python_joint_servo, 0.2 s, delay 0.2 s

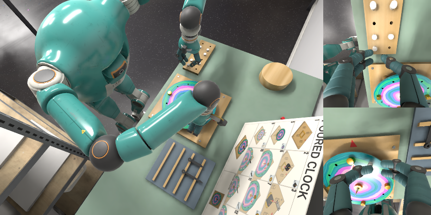R joints 112 47 -69 84 -86 95 -23, 558 -75 910, 0 1 -100, -8 -100 -1, 15, tips 0 -17 130, 12 15 130, -12 16 130. L joints 113 75 -76 128 -79 86 70, 403 172 904, 0 0 -100, 99 -14 0, 17, tips 0 17 146, 12 -17 147, -12 -16 146. Torso joints 389. Base. Camera 605 -329 1594, -27 33 -90, 88 46 -10
right.servo_j([1.962, 0.812, -1.212, 1.462, -1.508, 1.653, -0.401])
right.gripper.move(0.015)
right.move_thumb(0.000, -0.017, 0.130)
right.move_index(0.012, 0.015, 0.130)
right.move_middle(-0.012, 0.016, 0.130)
left.servo_j([1.977, 1.311, -1.319, 2.229, -1.383, 1.494, 1.218])
left.gripper.move(0.017)
left.move_thumb(0.000, 0.017, 0.146)
left.move_index(0.012, -0.017, 0.147)
left.move_middle(-0.012, -0.016, 0.146)
torso.move(0.389)
base.move(0.000, 0.000, 0.000)

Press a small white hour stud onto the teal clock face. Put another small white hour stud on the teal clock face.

right.servo_j([1.962, 0.814, -1.211, 1.466, -1.510, 1.650, -0.400])
right.move_middle(-0.012, 0.016, 0.131)
left.servo_j([1.968, 1.334, -1.324, 2.248, -1.386, 1.493, 1.265])
left.gripper.move(0.016)
left.move_thumb(0.000, 0.018, 0.145)
left.move_middle(-0.012, -0.016, 0.147)
